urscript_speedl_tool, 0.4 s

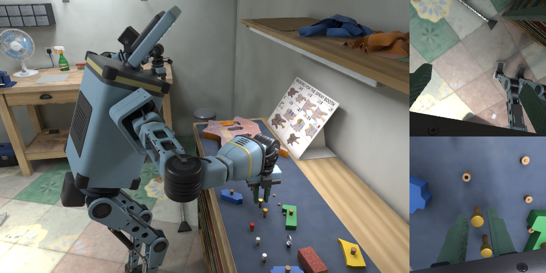R 185 659 791, 1 100 -1, 99 -1 13, 25. L -270 521 1644, 1 100 1, 50 0 -87, 110. Base. Camera 711, -1 46 89, 100 2 0

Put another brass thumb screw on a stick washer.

speedl(in_tool([0.000, 0.000, 0.000, 0.00, 0.00, -0.02]), a=5) # right
rq_move(255) # right
speedl(in_tool([0.000, 0.000, 0.000, 0.00, 0.00, 0.00]), a=5) # left
rq_move(0) # left
set_base([0.000, 0.000, 0.000])
